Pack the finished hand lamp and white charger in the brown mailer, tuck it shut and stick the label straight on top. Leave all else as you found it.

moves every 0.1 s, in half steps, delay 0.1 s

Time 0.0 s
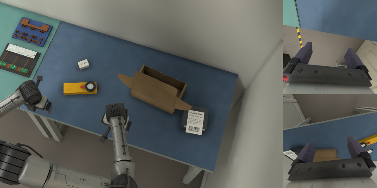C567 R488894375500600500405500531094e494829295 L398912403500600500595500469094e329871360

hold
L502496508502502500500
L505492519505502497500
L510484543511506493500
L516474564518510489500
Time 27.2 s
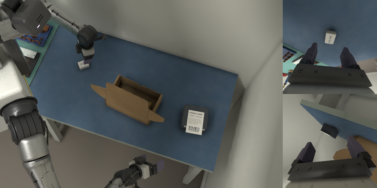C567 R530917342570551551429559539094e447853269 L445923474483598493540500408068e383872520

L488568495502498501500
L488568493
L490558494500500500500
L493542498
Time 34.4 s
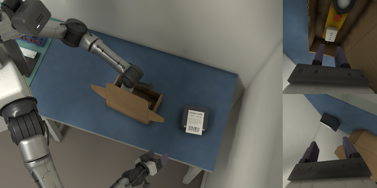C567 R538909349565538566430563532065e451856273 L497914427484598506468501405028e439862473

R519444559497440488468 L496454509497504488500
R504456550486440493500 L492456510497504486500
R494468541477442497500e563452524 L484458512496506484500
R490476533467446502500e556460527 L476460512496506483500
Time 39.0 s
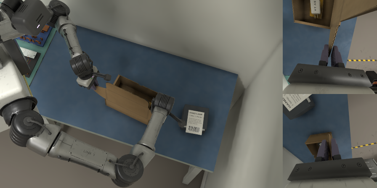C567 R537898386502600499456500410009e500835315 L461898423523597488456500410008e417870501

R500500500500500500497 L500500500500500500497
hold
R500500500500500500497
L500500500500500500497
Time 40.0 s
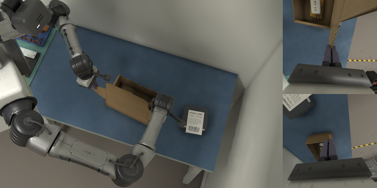C567 R537898386502600499456500410002e500835315 L461898424523597489456500410002e417870501

hold
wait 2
R501500504500492500500 L503500503500508500500
R502500508500484500500 L506500507500518500500
R504500516500470500500 L511500512498530500500
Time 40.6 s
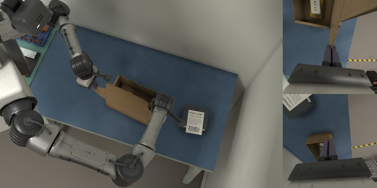C567 R537898386502600499457500410002e500835315 L461898424523597489455500410002e417869502

R506500523500458500500 L516500517500540500500
R504500526500454500500 L519500518500546500500
R502500526500452500500 L521500518500548500500
R498500527500452500500 L523500517500548500500
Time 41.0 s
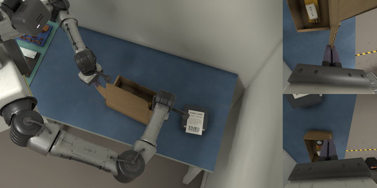C567 R539898390502600499484500401002e501835319 L464898427518597482431499427002e417864507

R496500528500452500500 L524500515500546500500
R495500528500452500500e507492521 L524500513500546500500
R494500526500452500500 L526500512500548500500
R492500527500452500500 L527500510500548500500
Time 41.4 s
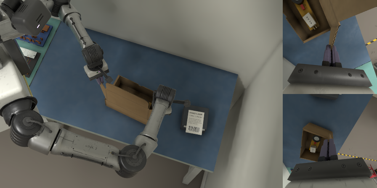C567 R538898395502600500519499402002e503834324 L468898430511597476410499456002e419859510

R488500526500452502500 L526500506500546500500
R488500526500452502500 L528502504500546500500
R488500526499452502500 L528502504498548500500
R485502524497454503500 L528502504496546499500
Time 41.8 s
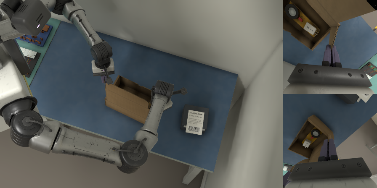C567 R536898400501600500552499415002e504834328 L474898432502596473401499490002e424854509

R485502524495454505500 L528504504494546499500
R485504522494456508500 L527506502492544502500
R487506522492460508500 L525508502490540502500
R489508521490466509500 L524510504486534501500
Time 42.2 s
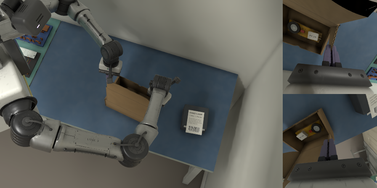C567 R533899406498600496578499438002e505834334 L480899433491595470403498524002e428852506

R493512522484472512500 L522512507483528504500
R502518524479482513500 L518518514478518510500
R506524523473492515500 L515524519472508513500
R508528523469498516500 L512528522470502513500
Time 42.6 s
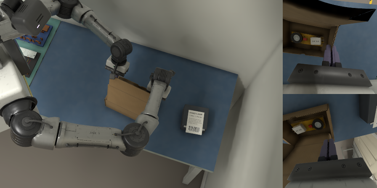C567 R532902410492598483590500455002e505834345 L484902434479589460410499544002e430853503

R509528520471500515500 L509528518470500513500
R505520513478500512500 L505522513480500509500
R502514508487500505500 L504514507487500505518
hold
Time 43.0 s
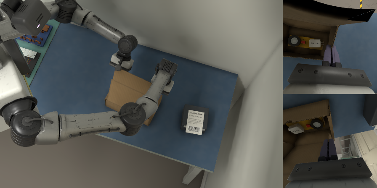C567 R534906414482592465590501456002e502838365 L486906438471577443411500545002e427859501

R500502502498500500500
hold
hold
hold
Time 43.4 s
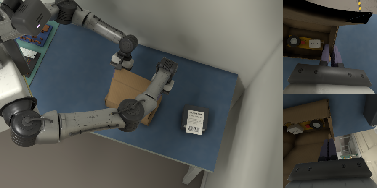C567 R534908415481590461590500457002e501838368 L486908438470574440411500545015e427860500

hold
hold
L505490511
L510480524
L512472532500498500503e504478517
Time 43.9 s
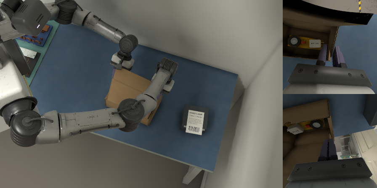C567 R534907415481590461590500457002e501838368 L487908438470575440411501545020e427859500

L508472533498494500500
L494476526496482501500
L480480517492468502500
L479484505488454501500
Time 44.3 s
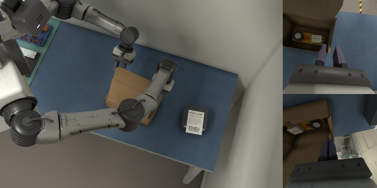C567 R534907415481590461590500456002e501838368 L488901445474574438408501539023e425856506

L486484495486444501500
L494486483484440502500
L503486477482440502500e446522522
L505484472480442503500e454520515
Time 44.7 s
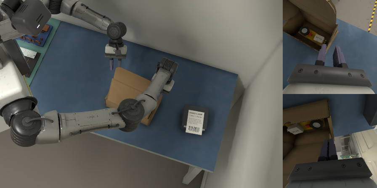C567 R534907415481590461590500457002e501838368 L485898445501567426400502501023e411861514

L506482474479442505500e457520510
L501474479476444510500e460516512
L497462486474444513500e460510514
L491450496475446516500
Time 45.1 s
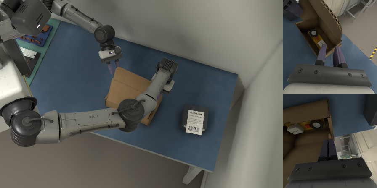C567 R534908415481590461590500457002e501838368 L486893439531556423409494459023e402865517

L484442504476448518500
L483438508477450524500
L485440508478452526500
L495452503480460526500
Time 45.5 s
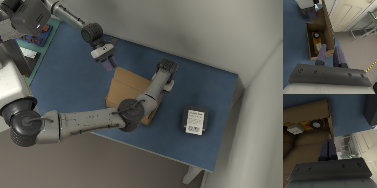C567 R534907415481590461590500457002e501838368 L483881439553549431433473430023e394866521

L504470501485468524500
L515490492492478516500
L523506484494488510500
L527518475
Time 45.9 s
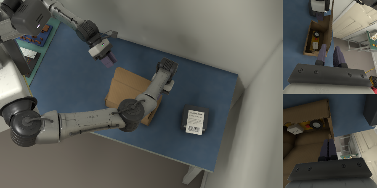C567 R534907415481590461590500457002e501838368 L484874439561551439458456421023e394870518

L528524472
L525522475
R500500500500500500518 L519516483500498500496
L508508492
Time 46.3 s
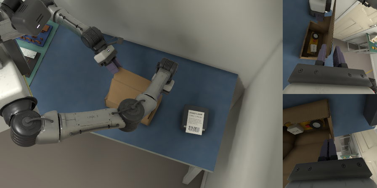C567 R534908415481590461590500456002e501838368 L489879434561551440460454421023e399873512

hold
hold
L500498502500500500496
hold
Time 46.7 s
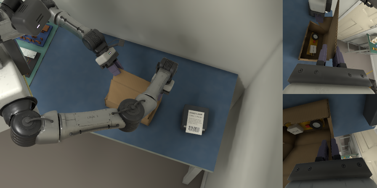C567 R534907415481590461590500456016e501838368 L490880433562551440461454420019e400874510

L500500502500500500496
hold
L500502500502500500497
hold
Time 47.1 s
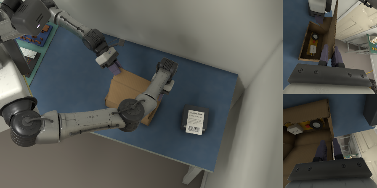C567 R534907415481590461590500456020e501838368 L491879433562551440460454420013e400874510

L500502500500500500497
hold
L500500502500500500497
hold
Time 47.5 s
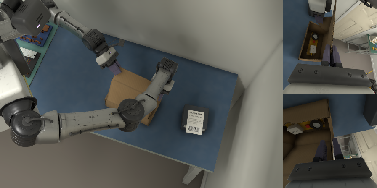C567 R534908415481590461590500456020e501838368 L490879433562551440460454420005e400874510

hold
hold
R505490511
R512478524500502500496 L500500500500500500506
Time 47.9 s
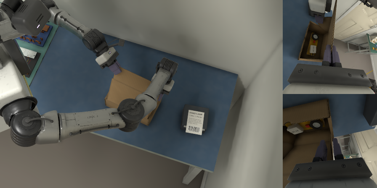C567 R534907415481590461590500456020e501838368 L490880433562551440460454420002e400874510

R520472530
R528470522502504500500
R541474498503514495500
R551480471504526491496
